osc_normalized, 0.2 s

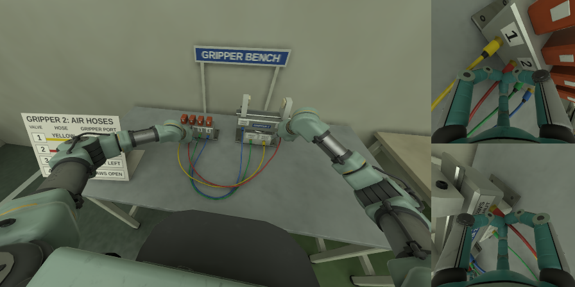R 660 -223 132, 61 0 -79, -79 0 -61, 2, tips 0 -5 130, 10 5 135, -9 5 135. L 661 241 46, 66 -5 -75, 75 -6 66, 1, tips 0 6 130, 8 -4 135, -9 -4 135. Base. Camera 96 12 613, 68 10 -72, 15 -99 0

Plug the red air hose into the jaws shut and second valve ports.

[-0.061, -0.001, -0.005, 0.000, 0.000, 0.000, 1.00, 0.000, 0.000, 0.000, 0.000, 0.000, 0.000, 0.000, 0.000, 0.000, -0.051, 0.005, -0.009, 0.000, 0.000, 0.000, 1.00, 0.000, 0.000, 0.000, 0.000, 0.000, 0.000, 0.000, 0.000, 0.000, 0.000, 0.000, 0.000]
